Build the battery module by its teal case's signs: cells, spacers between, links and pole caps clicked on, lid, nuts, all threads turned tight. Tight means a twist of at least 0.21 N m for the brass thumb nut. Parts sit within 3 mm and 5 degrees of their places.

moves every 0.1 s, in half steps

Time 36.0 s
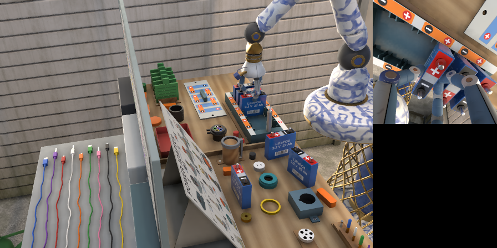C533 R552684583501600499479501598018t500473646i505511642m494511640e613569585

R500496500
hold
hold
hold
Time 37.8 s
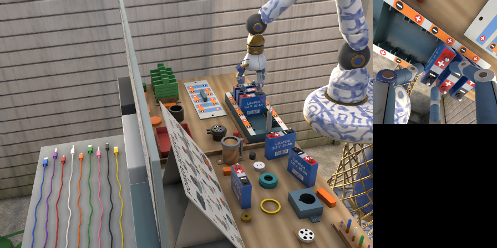C533 R553674581501600499472501596056t500467647i535519647m469518647e619567584

R539428446500452500500i501499500
R549446426500434500500i494499500
R555466411500422500500
R557480403498418499500
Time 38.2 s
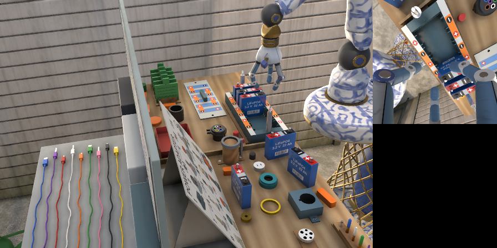C533 R564663565500600500430500572056t500465647i532519647m469518647e633564582

R552494399498418499500i498499500
R547502396498418499500
R542510393500418500500
R536514391500416500500
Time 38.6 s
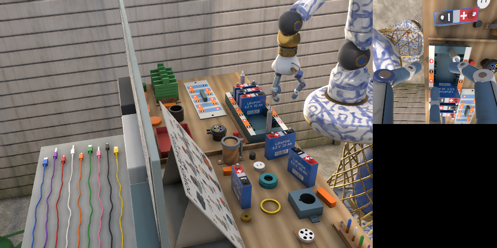C533 R574664543500600501402500520055t500465647i531518647m469518647e636564580

R531516388498416499500
R525516387498420499500
R519518386498430499500
R513518387498444499500
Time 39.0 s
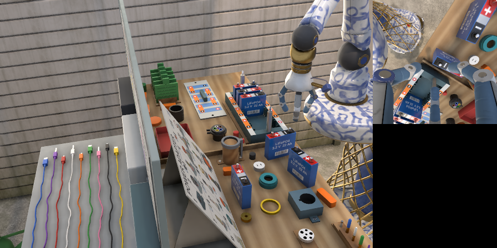C533 R578667519500600501406500466055t500465647i530518647m469518647e626566574

R506518388498464499500
R501518386497484501500
R495518387497496501500
R493516397
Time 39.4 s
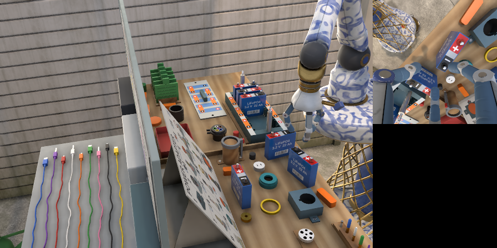C533 R579671496500600501411501455055t500465647i530518647m469518647e613572562

R491512421
R492510446
R494504472
hold
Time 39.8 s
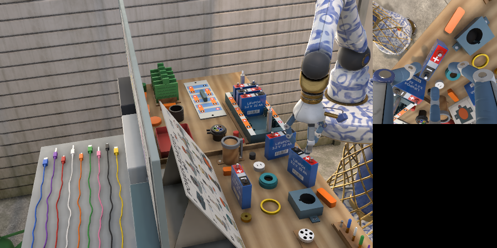C533 R577672486500600501411500455055t500465647i530518647m469518647e608578554

R500500500
hold
hold
hold
R497514501
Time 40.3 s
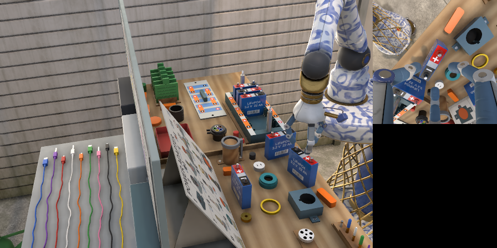C533 R577672486500600500411500455055t500465647i530518647m469518647e608578554

R495530502500498500500
R495538502
R496536503500498500500
R498534504
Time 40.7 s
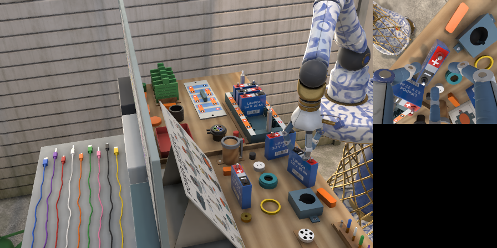C533 R576679486500600500411500454055t500465647i530518647m469518647e605580552

R499534502t500503500i498499500m503498500
R499532502t500505500i496497500m505497500
R500528500t500505500
R500518500t500505500i496497500m505497500
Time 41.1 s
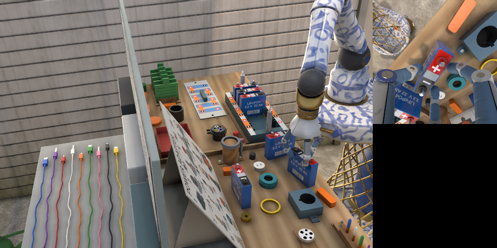C533 R576686487500600500411500454047t500469647i528516647m473516647e603582550

Rt500505500i496498500m505497500
Rt500505500i496498500m505497500
Rt500500499i496498500m505497500
Rt500499500i496498500m505497500
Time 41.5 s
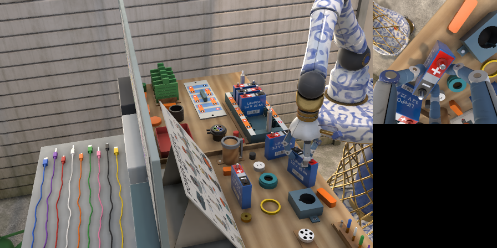C533 R576687487500600500411500454039t500472647i524514647m477514647e603582550

Ri499500500m505496500
Ri501500500m506496499
Rm506496499
Rm506496499
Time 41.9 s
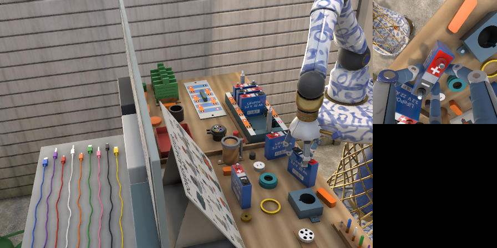C533 R576687487500600500411500454036t500470647i523513647m482512647e603582550

Rm506496499
Rm506495499
Rm506495499
Rm506495499
Rm506494499
Rm507494498
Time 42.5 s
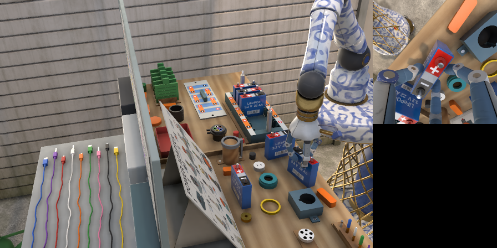C533 R576687487500600500411500454033t500469647i524513647m487510649e603582550

Rm507493498
Rm507493498
Rm507493498
Rt500503499i498499500m504495498
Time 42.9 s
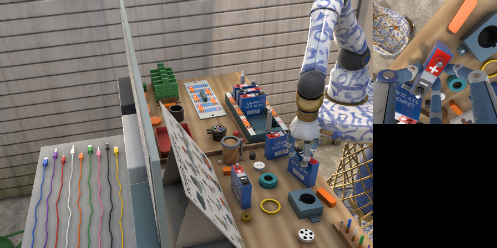C533 R576687487500600500411500454032t500468648i524513647m490508649e603582550

Rt500514495i486492494m516488489
Rt500525490i474485486m527481478
Rt500531485i468482478m534477468
R502494501t500530485i478486484m527477472
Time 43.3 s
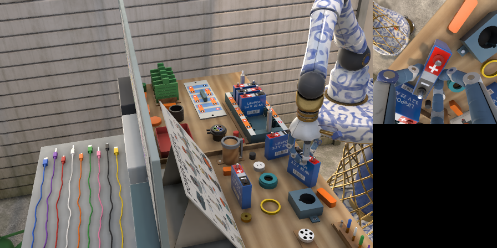C533 R576687487500600500411500454018t500470647i510508642m500508644e603582550

R500478500t500532484i480486485m523477476
R501454503m521476477
R510424516t500530486
R521400533
